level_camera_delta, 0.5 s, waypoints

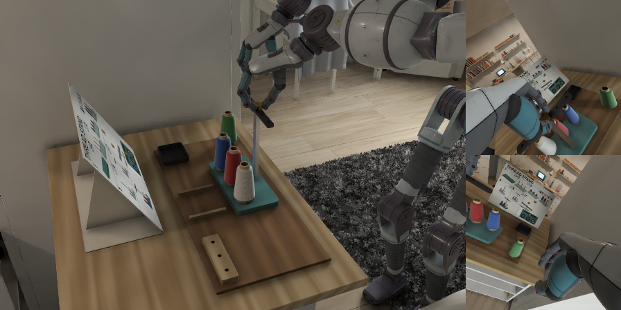R 82 605 1444, 0 100 0, -98 -1 -22, 31, tips 22 32 153, 33 84 155, 9 84 154. L 66 542 1082, -15 99 0, 99 15 -1, 14, tips 27 -42 152, 35 -80 154, 8 -73 152. Camera 807, 0 54 84, 100 0 0

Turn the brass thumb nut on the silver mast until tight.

R500500501500500500501t500500500i500500500m500500500 L499499503500502500505t499502500i500498500m501496501
